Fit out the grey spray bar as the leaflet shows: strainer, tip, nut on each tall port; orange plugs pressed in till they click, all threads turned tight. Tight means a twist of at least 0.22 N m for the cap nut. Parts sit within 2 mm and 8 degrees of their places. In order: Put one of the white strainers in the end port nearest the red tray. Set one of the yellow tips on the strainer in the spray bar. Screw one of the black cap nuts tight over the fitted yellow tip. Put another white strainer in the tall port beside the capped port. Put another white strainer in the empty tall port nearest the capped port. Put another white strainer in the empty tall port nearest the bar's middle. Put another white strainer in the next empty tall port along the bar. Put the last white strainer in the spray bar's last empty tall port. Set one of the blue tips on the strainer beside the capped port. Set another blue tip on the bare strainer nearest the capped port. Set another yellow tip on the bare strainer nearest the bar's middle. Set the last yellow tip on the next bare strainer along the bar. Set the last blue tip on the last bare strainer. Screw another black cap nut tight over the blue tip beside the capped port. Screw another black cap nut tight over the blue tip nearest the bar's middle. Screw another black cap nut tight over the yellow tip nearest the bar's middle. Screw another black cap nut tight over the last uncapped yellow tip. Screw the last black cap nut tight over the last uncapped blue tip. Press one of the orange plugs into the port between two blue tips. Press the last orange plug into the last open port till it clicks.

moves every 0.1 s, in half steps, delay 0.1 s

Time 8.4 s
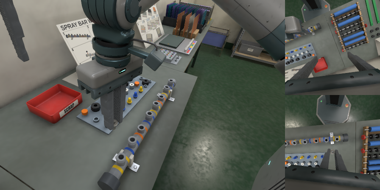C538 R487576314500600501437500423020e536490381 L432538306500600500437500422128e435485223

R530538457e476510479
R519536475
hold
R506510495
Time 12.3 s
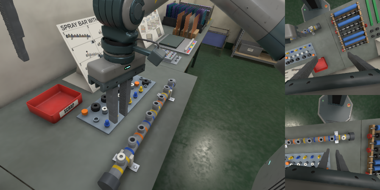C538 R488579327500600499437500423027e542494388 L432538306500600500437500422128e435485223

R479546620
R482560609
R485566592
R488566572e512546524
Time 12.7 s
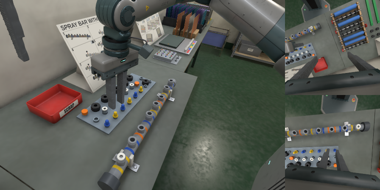C538 R483588348500600499437500423027e550503399 L432538306500600500437500422128e435485222

R493560552
R496550532
R499538517
R500524507
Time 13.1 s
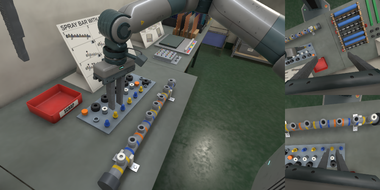C538 R482597355500600500437500422027e551508401 L432538306500600500437500422128e435485222

hold
hold
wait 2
R503506500
R502514501
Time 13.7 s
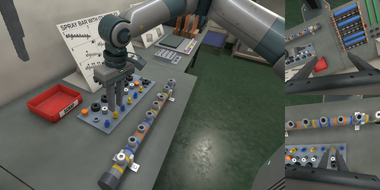C538 R482599356500600500437500423027e550510402 L432538306500600500437500422128e435485223

R502522501
R500524500
R501526498
R503526500
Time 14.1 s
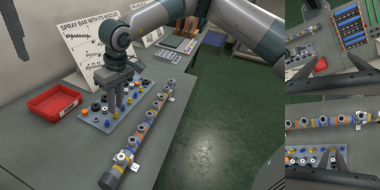C538 R482602356500600500437500423027e550512402 L432538306500600500437500422128e435485223

R503526500
R503524500
R500520500
R500514500
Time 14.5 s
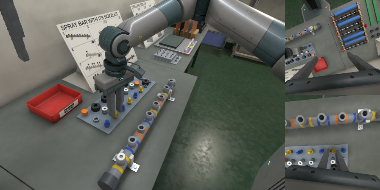C538 R482607356500600500437500422027e549515402 L432538306500600500437500422128e435485223

hold
R503502500
hold
R503498500500500500474
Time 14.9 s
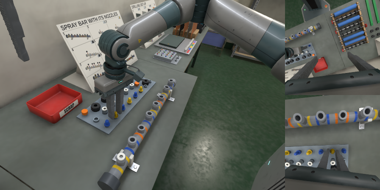C538 R482609356500600500437500423027e549516402 L432538306500600500437500422128e435485223

R503498500
hold
hold
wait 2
R503486500
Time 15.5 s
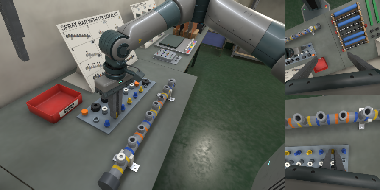C538 R482609356500600500437500423012e549516402 L432538306500600500437500422128e435485223

R503470500
R502450497e505470496
R503434492e505462494
R506420472e501448486
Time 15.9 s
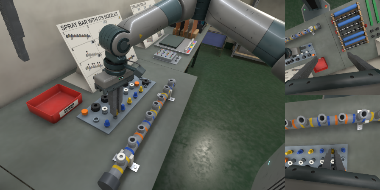C538 R482604356500600500437500423012e549514402 L432538306500600500437500422128e435485223

R512412448
R517410422
R521414403
R525420391
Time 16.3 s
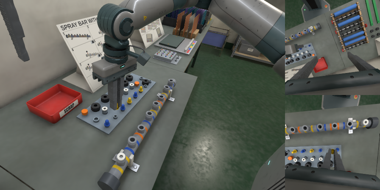C538 R484590347499600500437500423012e549504399 L432538306500600500437500422128e435485223

R527426382
R528436378e459446441
R529448373e456450436
R528468378e451460435
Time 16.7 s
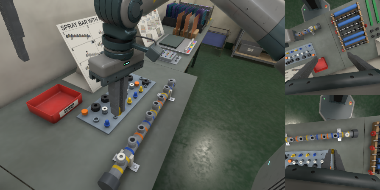C538 R487578328500600501437500423012e544494391 L432538306500600500437500422128e435485223

R527490385e449476438
R523514404e452494448
R519530426e456508459
R512536451e467516475
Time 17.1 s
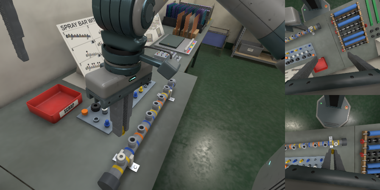C538 R492578308500600501437500423012e534489378 L431538306500600500437500422128e435485223

R508532473e477518487
R504522488e488514496
hold
hold
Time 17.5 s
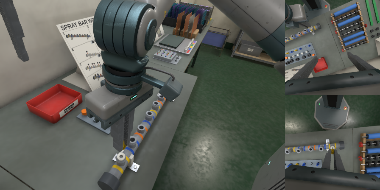C538 R492582305500600500437500423012e531490376 L432538306500600500437500422128e435485223

hold
hold
R503512500
R503526500
R503536500
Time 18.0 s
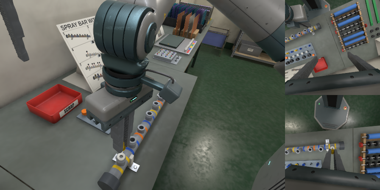C538 R492584305500600500437500423012e531491376 L432538306500600500437500422128e435485223

R502536501
R502530501
R502524501
R504518501
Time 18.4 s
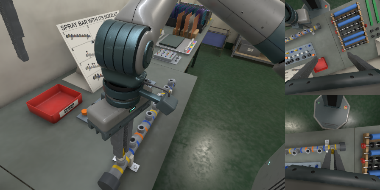C538 R492589305500600500437500422012e529494376 L431538306500600500437500422128e435485223

R503514500
R503512500
R503510500
hold
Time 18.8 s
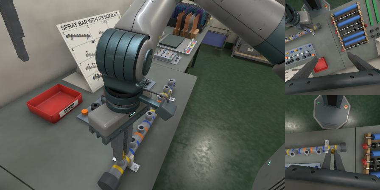C538 R492592305500600500437500422012e528497376 L432538306500600500437500422128e435485223

hold
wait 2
R503500500500500500513
hold
hold
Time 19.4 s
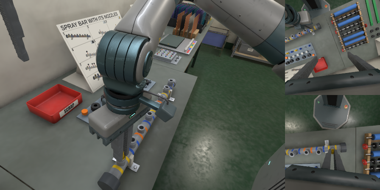C538 R492593305500600500437500423018e528497376 L432538306500600500437500422128e435485223

hold
R502496501
R502484501
R502470501500498500500
R500450507
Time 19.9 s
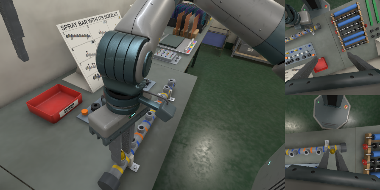C538 R492592305500600500437500422025e528497376 L432538306500600500437500422128e435485223

R494436518e526470512
R481428541500496500500e537470524
R469432567500496500515e543480536
R454446596500494500500e545500547
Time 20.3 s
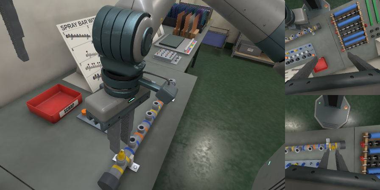C538 R491583307500600500438500422025e532492378 L432538306500600500437500422128e435485223

R445464614e541516552
R439486627500494500500e534530551
R439504630
R439524630502494501500
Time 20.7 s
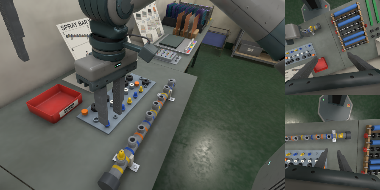C538 R482576324500600499440500420040e539493386 L432538306500600500437500422128e435485223

R440538628
R441552624502494501500
R442562619e496562522
R449568607502494501500e493556515
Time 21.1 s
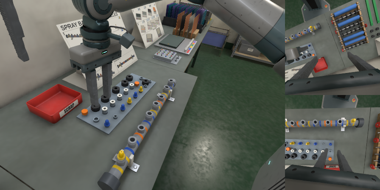C538 R471581345500600499443500418040e542502392 L432538306500600500437500422128e435485222

R456572594e492556511
R465570572503496502500
R476568552
R486556532503498502500
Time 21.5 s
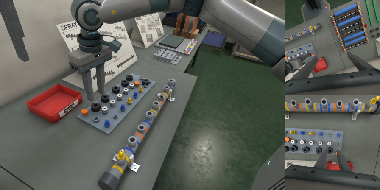C538 R464593362501600499445500417040e541511395 L432538306500600500437500422128e435485222

R492544517502498501500
R497526508
hold
hold
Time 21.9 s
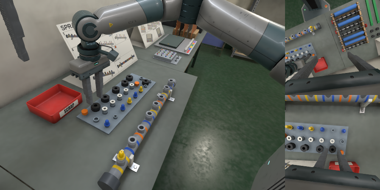C538 R461601366500600500446500416040e539516395 L432538306500600500437500422128e435485222

hold
hold
R504506498499508502500
R504516498499514502500
R504524498500520500500
